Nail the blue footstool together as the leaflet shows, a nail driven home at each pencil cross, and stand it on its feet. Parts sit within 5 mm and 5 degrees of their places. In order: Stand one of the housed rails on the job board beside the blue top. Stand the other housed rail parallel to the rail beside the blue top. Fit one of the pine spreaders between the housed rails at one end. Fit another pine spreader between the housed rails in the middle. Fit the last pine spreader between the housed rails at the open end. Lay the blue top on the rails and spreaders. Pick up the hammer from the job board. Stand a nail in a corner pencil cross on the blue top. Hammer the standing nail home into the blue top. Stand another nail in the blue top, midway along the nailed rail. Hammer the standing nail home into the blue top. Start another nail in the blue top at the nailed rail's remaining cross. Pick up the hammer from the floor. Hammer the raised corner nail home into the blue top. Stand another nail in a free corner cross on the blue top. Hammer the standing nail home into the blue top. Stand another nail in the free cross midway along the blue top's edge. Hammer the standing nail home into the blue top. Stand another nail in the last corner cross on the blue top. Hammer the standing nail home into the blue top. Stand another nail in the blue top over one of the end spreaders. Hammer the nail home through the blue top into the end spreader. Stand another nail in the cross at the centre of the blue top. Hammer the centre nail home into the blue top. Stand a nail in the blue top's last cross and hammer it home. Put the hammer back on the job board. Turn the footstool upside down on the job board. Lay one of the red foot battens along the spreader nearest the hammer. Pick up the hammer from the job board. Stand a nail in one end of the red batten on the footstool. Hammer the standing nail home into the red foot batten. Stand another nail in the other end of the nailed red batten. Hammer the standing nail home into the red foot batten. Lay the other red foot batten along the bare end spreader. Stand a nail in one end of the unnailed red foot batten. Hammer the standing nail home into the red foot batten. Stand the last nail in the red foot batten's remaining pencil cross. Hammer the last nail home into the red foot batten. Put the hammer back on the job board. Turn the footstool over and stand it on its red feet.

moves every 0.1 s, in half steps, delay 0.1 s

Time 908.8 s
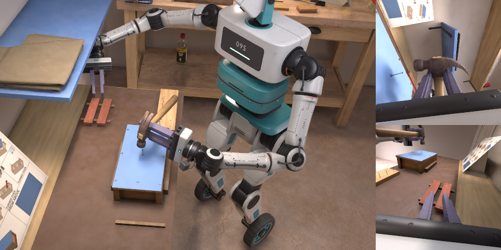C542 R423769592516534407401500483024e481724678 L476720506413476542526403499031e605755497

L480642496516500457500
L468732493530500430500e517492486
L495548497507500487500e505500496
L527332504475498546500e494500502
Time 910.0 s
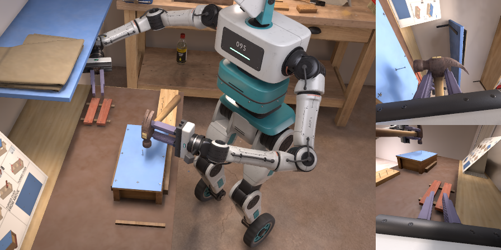C542 R423769592516534407401500483024e481724678 L477735507409500541500400500031e612749489

L502390493519504565500
L503416489516500550500
L498494494510498512500
L479642500520500458500e525500494
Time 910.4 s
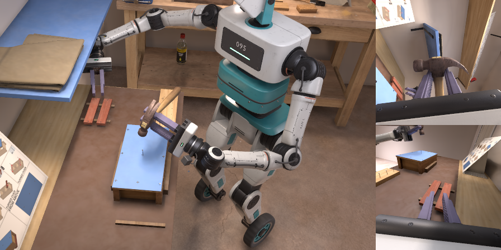C542 R423769592516534407401500483024e481724678 L478720505415468541531406490031e604760502

L470732503530500430500e532492483
L496550499506500486500e510500499
L520374498479498540500e487502506
L501470497497500509500
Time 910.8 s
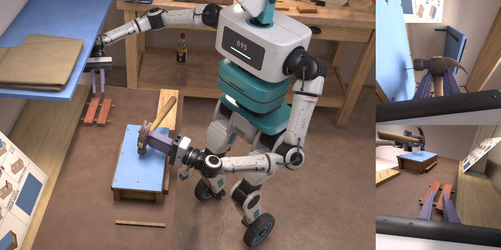C542 R424769592516534407401500483024e481724678 L476737505410480539514402483031e606760502

L483648505520502452500
L498542501505500490500
L518372496481498540500e485502507
L499470498497500509500e499498496
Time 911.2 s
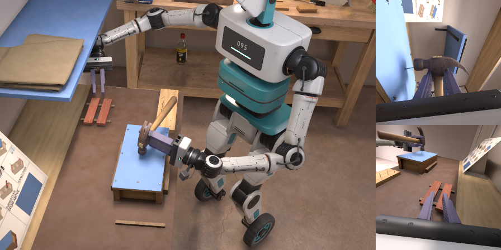C542 R424769592516534407401500483024e481724678 L476738505410480539514402483031e606760502

L483648505518500452500e514492485
L498544501505500490500e508506504
L518370496481498540500e485502507
L501472496498500507500e499498498
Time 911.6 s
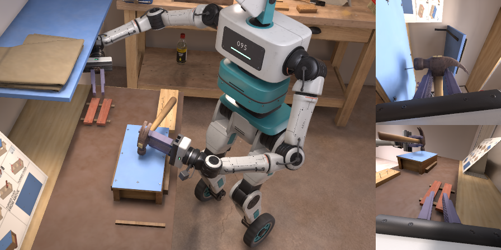C542 R424769592516534407401500483024e481724678 L475737505410480539515403483030e606760502

L483652505520500452500e514490485
L500544500506500492500
L518370498481500540500
L501472497496500508500e499500498
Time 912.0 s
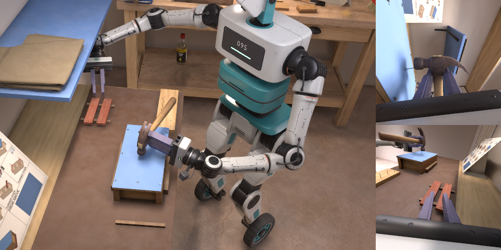C542 R424769592516534407401500483024e481724678 L476737505410480539515403483030e606760502

L482652504518500450500e516492484
L499546498505498490500e508506504
L518370496481498540500e487502506
L501470497498500507500e499498498
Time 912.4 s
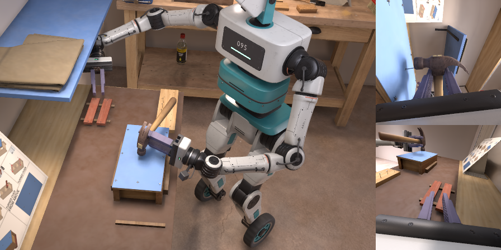C542 R424769592516534407401500483024e481724678 L476738505410480539514402483030e606760502

L483650505520502452500e514490485
L497546499506500492500e506506506
L518368496480498544500e485506511
L501470497497500509500e499502503
